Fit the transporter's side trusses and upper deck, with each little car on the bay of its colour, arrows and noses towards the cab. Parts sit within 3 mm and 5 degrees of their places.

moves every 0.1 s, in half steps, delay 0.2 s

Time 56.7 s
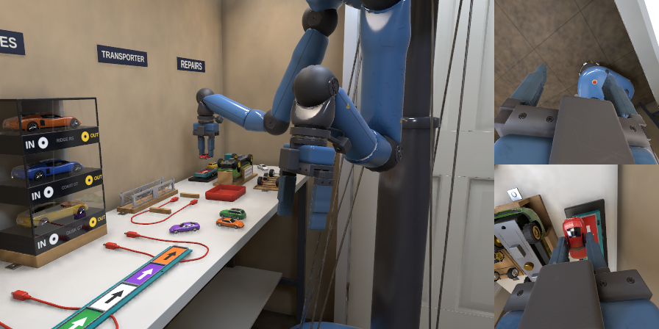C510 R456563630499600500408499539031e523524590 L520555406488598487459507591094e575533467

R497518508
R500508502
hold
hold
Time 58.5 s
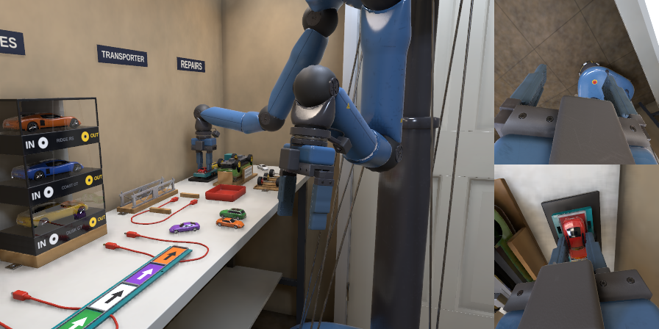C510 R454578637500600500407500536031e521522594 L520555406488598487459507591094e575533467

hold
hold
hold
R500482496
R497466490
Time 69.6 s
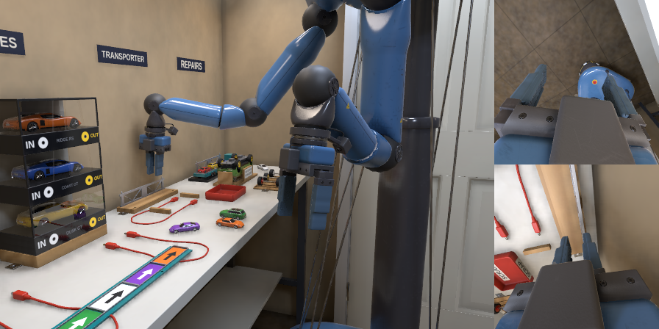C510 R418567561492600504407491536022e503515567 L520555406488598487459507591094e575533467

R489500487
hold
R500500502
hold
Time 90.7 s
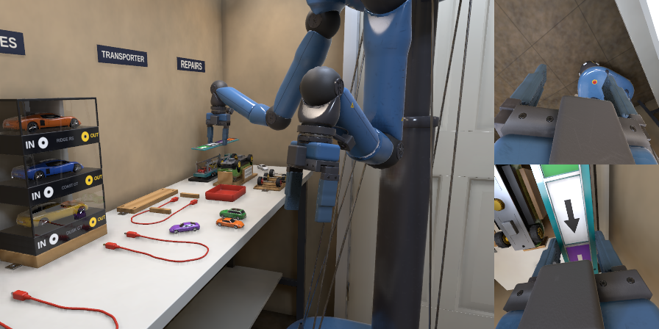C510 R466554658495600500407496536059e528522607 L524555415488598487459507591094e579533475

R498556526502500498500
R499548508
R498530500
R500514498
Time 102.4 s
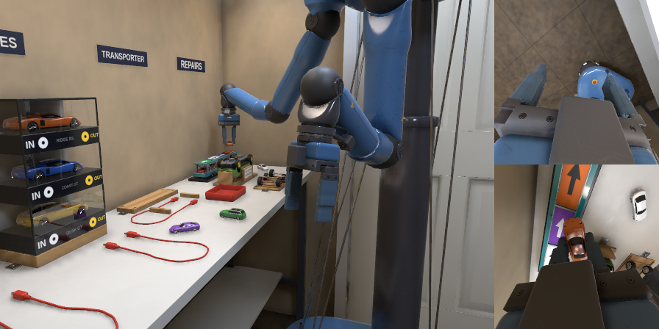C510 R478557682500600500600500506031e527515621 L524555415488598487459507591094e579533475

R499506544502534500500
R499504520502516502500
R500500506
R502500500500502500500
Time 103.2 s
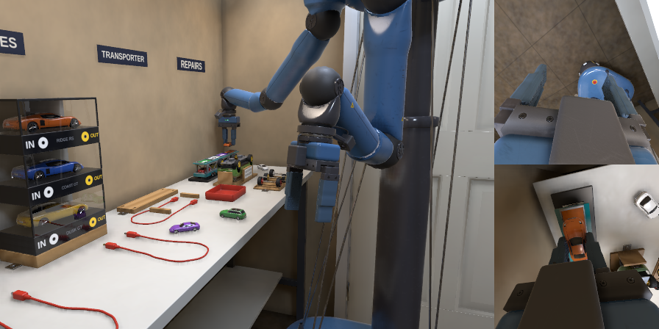C510 R477560698500600500593500464031e524504633 L525555415488598487459507591094e579533475

R500528500
R500526500
R500520500
R500512500
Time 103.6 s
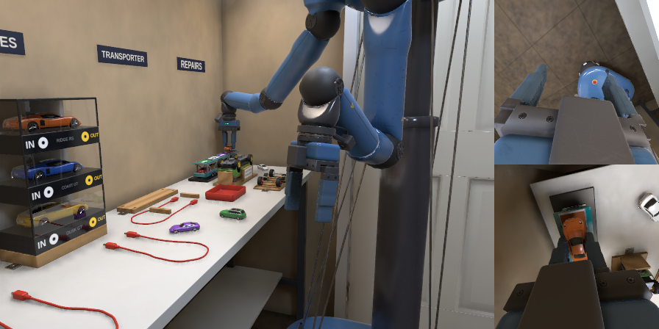C510 R477565699500600500593500464031e524504633 L524555415488598487459507591094e579533475

R500504500
hold
hold
hold
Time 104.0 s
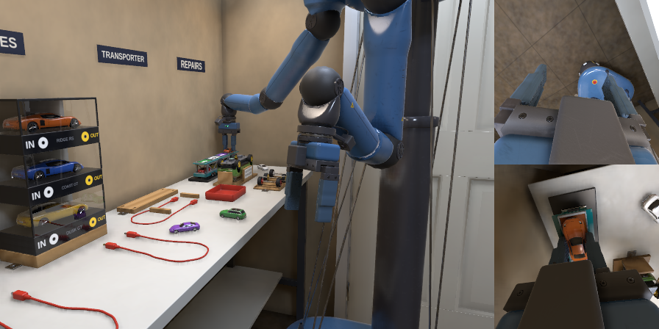C510 R477567699500600500593500464031e523504634 L524555415488598487459507591094e579533475

R500500500500500500515
hold
hold
hold
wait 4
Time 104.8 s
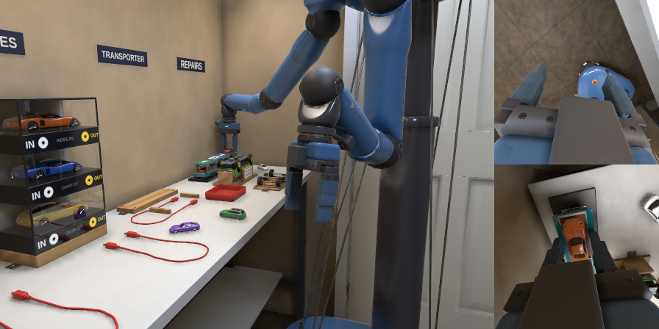C510 R477567699500600500593500464046e523504634 L524555415488598487459507591094e579533475

R500486500
R502472500500498500500
R512458495500494500500
R529454488500486500500
R555472478500470500500
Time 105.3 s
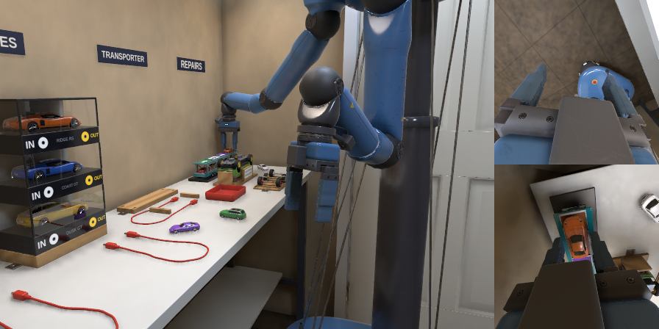C510 R477564699500600500593500464046e524504633 L524554415488598487459507591094e579533475

R580498466500456500500
R599526457500446500500
R609548452500442498500
R605560454500444498500
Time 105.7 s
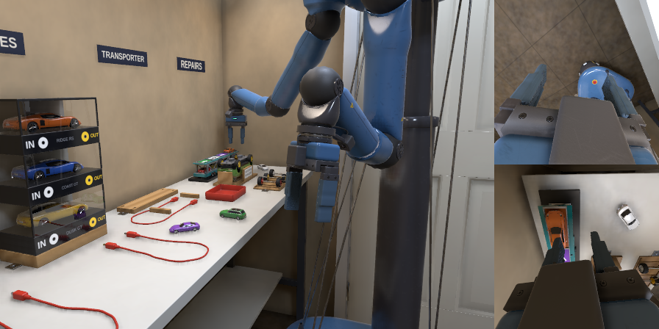C510 R491559693499600500600501490046e535517624 L524555415488598487459507591094e579533475

R591558461500450498500
R566544473500462500500
R539526483500478500500
R518512493500490498500
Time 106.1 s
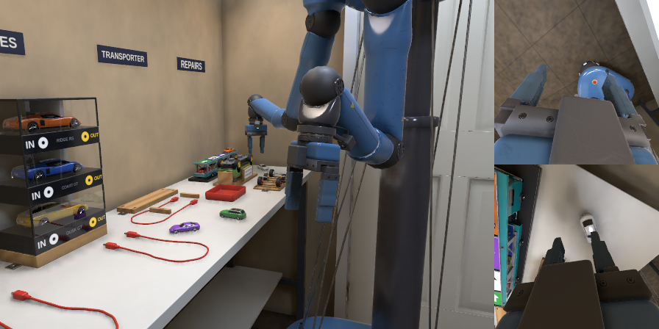C510 R511570685500600500596500526046e545525613 L525554415488598487459507591094e579533475

R506504500
R500502500
hold
R500500500
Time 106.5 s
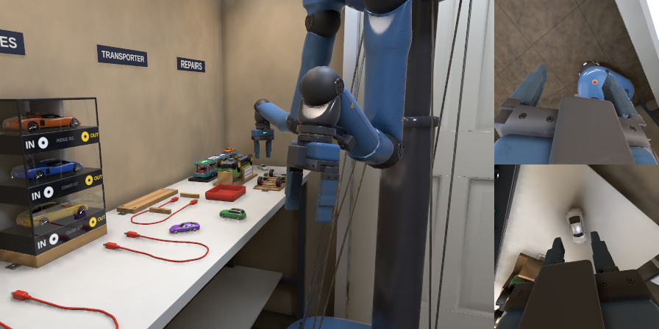C510 R516574683500600500593500537046e548527610 L525555415488598487459507591094e579533475

R500510500500498500500
R502524502500496500500
R502534502498496500500
R500540502500496500500
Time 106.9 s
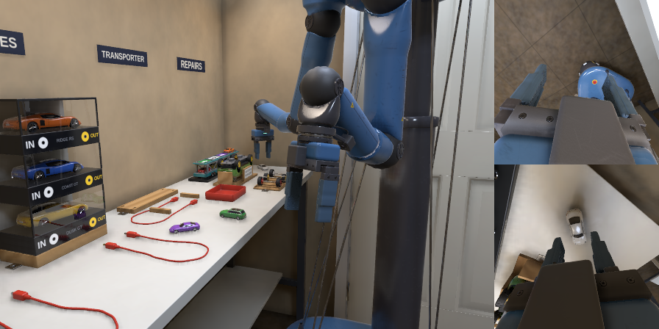C510 R516576683500600500593500538046e548527610 L525555415488598487459507591094e579533475

R500536502
R500528498
R500516500
R500510500
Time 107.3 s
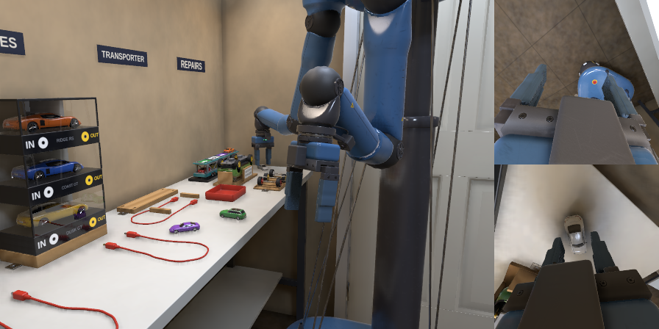C510 R517583683500600500592500540046e549527610 L524554415488598487459507591094e579533475

hold
hold
R500500500500500500478
hold
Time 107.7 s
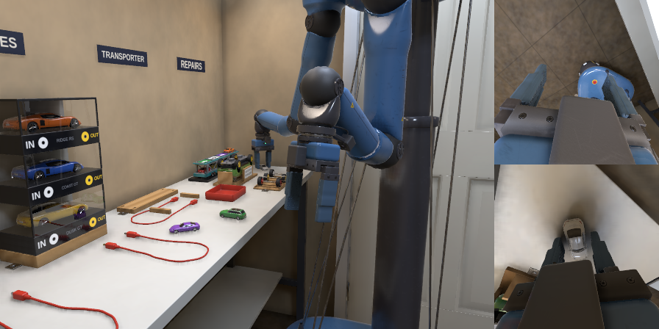C510 R517586683500600500592500540046e549527609 L524555415488598487459507591094e579533475

hold
hold
hold
hold
hold
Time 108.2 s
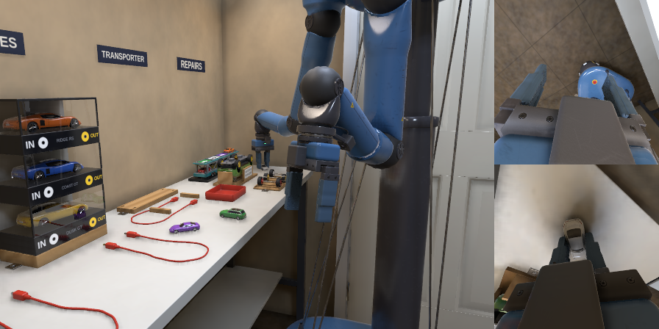C510 R516586683500600500592500540029e549527609 L524555415488598487459507591094e579533475

R500500500500500500494
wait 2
R500482498500498500500
R496462498500492500500
R488436495500476500500
R477412490500456500500
R463402483500440500500
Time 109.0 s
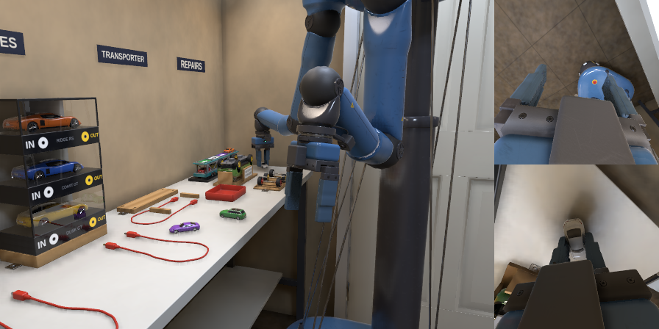C510 R516582683500600501591500542029e549527609 L524554415488598487459507591094e579533475

R450408477502428500500
R438434474504422502500
R430462471506422504500
R425484467504424502500
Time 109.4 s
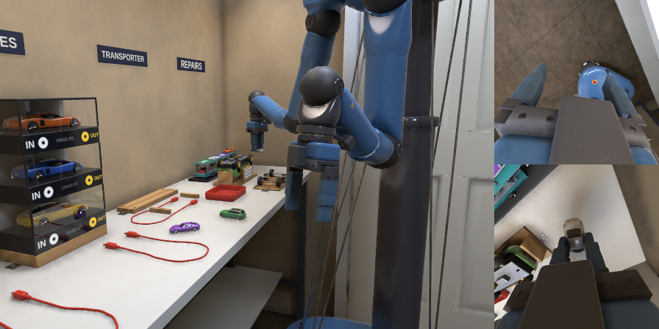C510 R507560679499600502559498581029e544526610 L525555415488598487459507591094e579533475

R425494465502424498500
R425500465498422496500
R425500465498422496500
R425500465498424496500
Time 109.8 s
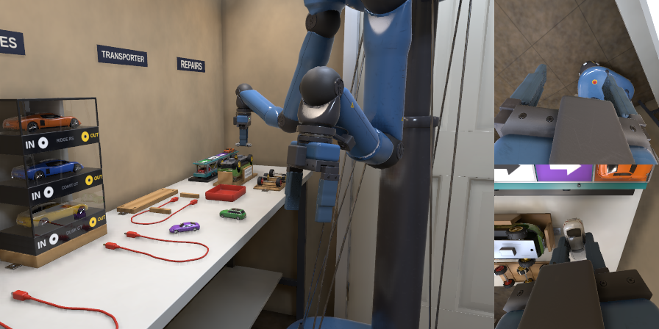C510 R490557671498600503503497600029e537524610 L525555415488598487459507591094e579533475

R425498465496424496500
R431498467498422498500
R436500470500424500500
R446504476500426500500
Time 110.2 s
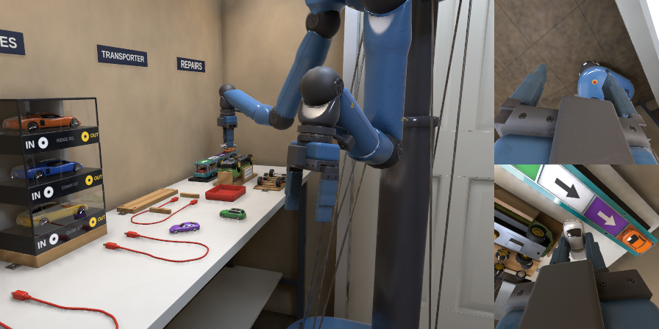C510 R476557664500600500453500588029e530522610 L524555415488598487459507591094e579533475

R459510481498432500500
R473512488500448502500
R485512493500468502500
R494508496500484500500
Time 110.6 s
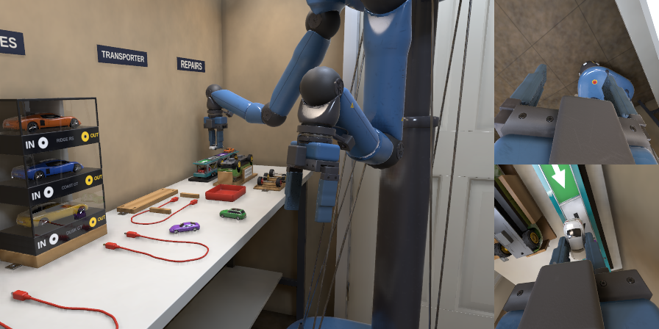C510 R464558659501600500413501550029e524519610 L524555415488598487459507591094e579533475

hold
hold
hold
hold
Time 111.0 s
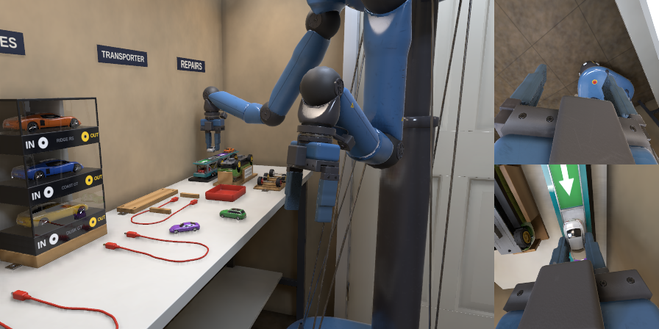C510 R461560658500600500406500535029e523518609 L524555415488598487459507591094e579533475

R500512500
R500524498
R500528498500502502500
R500528500
R502522500500500500500
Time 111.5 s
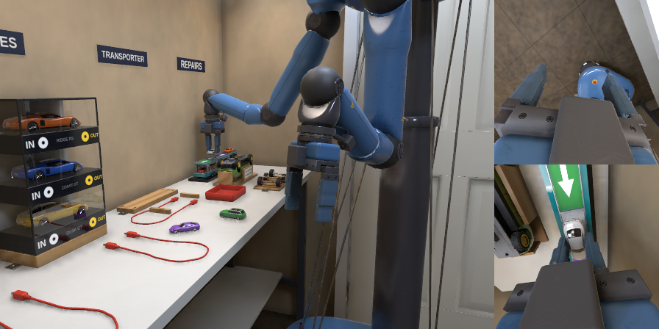C510 R461563657500600500407500536029e523519609 L524555415488598487459507591094e579533475

R500512500
hold
hold
hold
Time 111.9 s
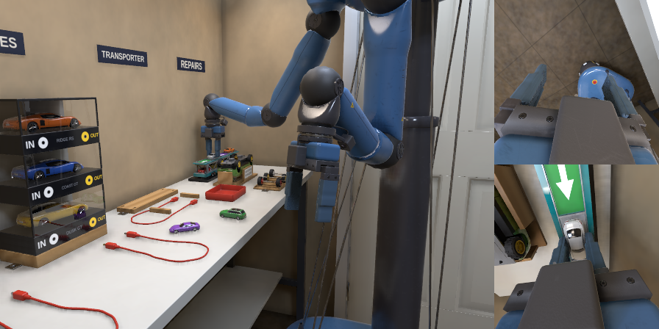C510 R461567657500600500407500536029e524519609 L525555415488598487459507591094e579533475

R500502500500500500517
hold
hold
hold
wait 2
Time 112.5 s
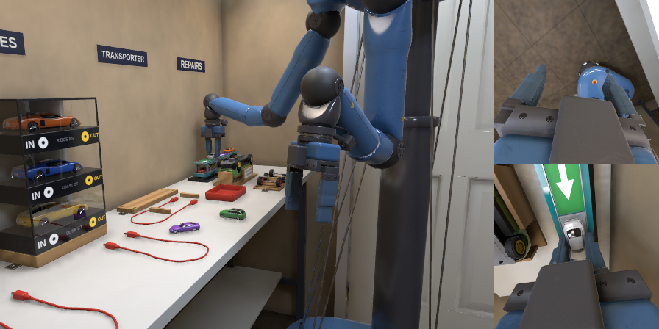C510 R461567657500600500407500536034e524519609 L525555415488598487459507591094e579533475

hold
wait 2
R500480500
R502462498
R503454486500504500500
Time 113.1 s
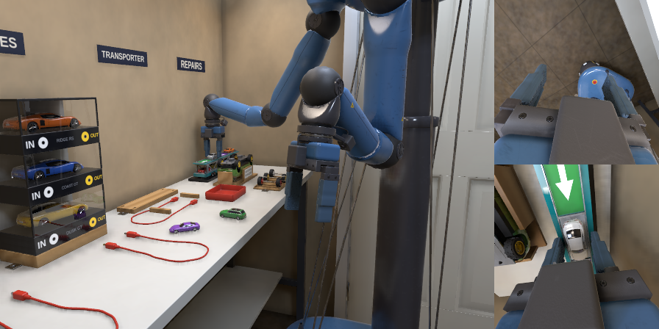C510 R461567657500600500407500536046e524519609 L525555415488598487459507591094e579533475

R506456466500508500500
R511472433502516504500
R515490405502524506500
R518500384503532510500
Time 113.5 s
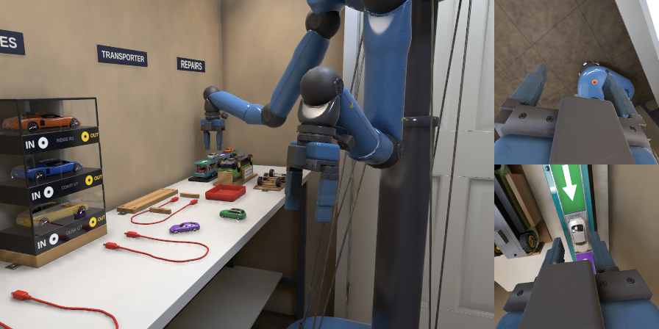C510 R462559654500600500408500539046e524520607 L524554415488598487459507591094e579533475

R519502372503540512500
R521502370499544512500
R521500370495544510500
R521500370493544509500
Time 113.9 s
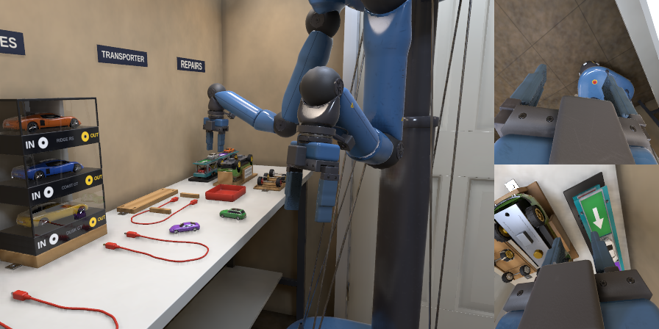C510 R466557626492600504423491563046e539530589 L524555415488598487459507591094e579533475

R521502370490544507500
R521502368488544505500
R521502366488544503500
R521502366486544501500
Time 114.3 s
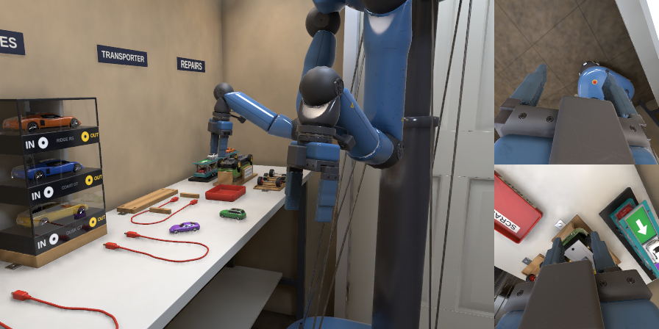C510 R470557601487599504445490583046e549532582 L524555415488598487459507591094e579533475

R523504368486544499500
R523512368488546495500
R523522368489546491500
R525534368493544486500
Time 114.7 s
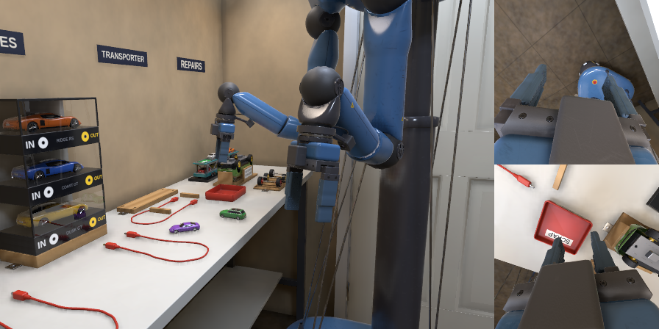C510 R475557572486599500476497597046e556533578 L525555415488598487459507591094e579533475

R525542368497544484500
R525544368499544486500
R523544370499542488500
R521538378500536494500
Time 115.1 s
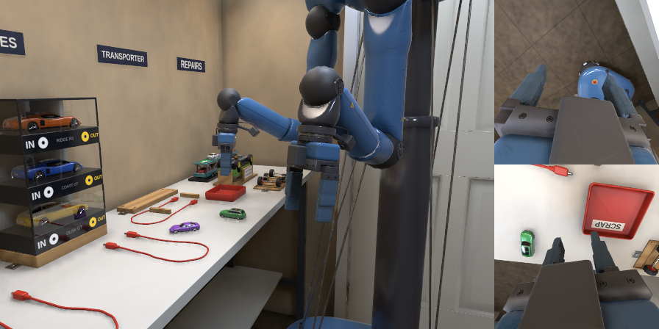C510 R481564543495600499510501600046e553533575 L525554415488598487459507591094e579533475

R518528392500528498500
R514518421498520500500
R507512451498512500500
R502506478
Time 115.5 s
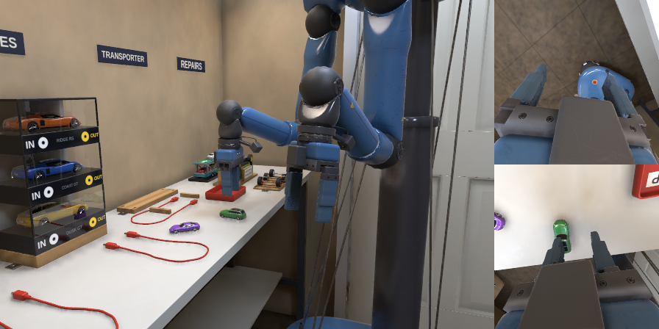C510 R486572517500600501536499593046e547531566 L524555415488598487459507591094e579533475

hold
R500500498498500500500
R500500500
R500502500
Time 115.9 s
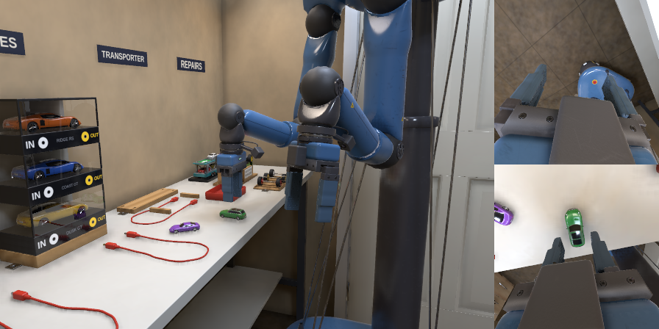C510 R487574511500600501541499591046e545530563 L524555415488598487459507591094e579533475

R500512500500502500500
R500524498500504500500
R500534498500504500500
R500538498
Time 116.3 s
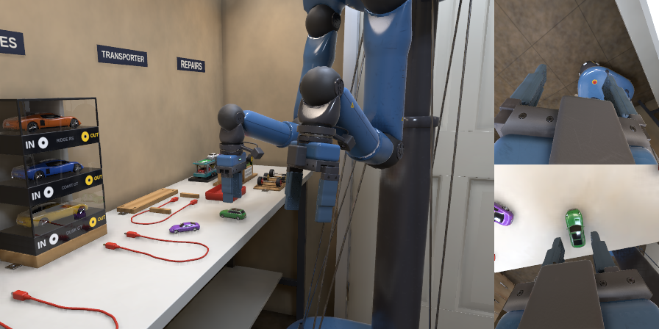C510 R487575510500600500542500591046e545530564 L525555415488598487459507591094e579533475

R500534500500502500500
R500528500
R500518500
R500510500
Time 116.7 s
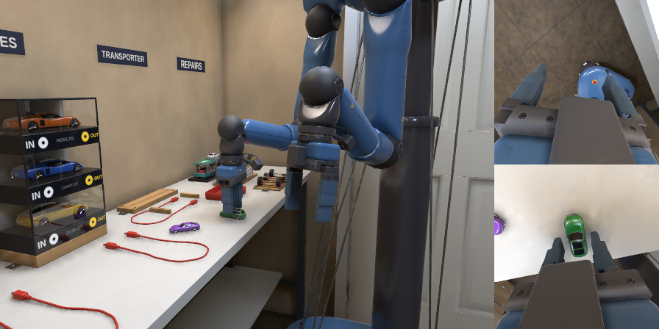C510 R487583510500600500544500590046e546531564 L524555415488598487459507591094e579533475

hold
hold
R500500500500500500478
hold
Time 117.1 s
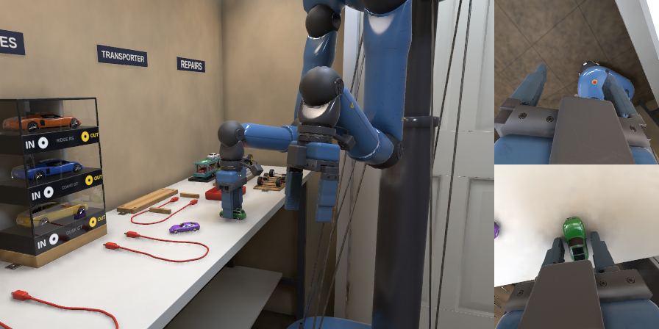C510 R487585510500600500544500590046e546531564 L524555415488598487459507591094e579533475

hold
hold
hold
hold
R500500500500500500493
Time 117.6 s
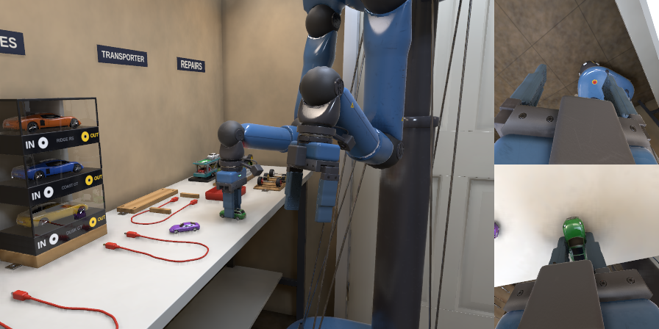C510 R487586510500600500544500590030e546531564 L525555415488598487459507591094e579533475

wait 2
R500486500
R500466502
R499440510500502500500
R494418523498506500500
R485406547494512506500
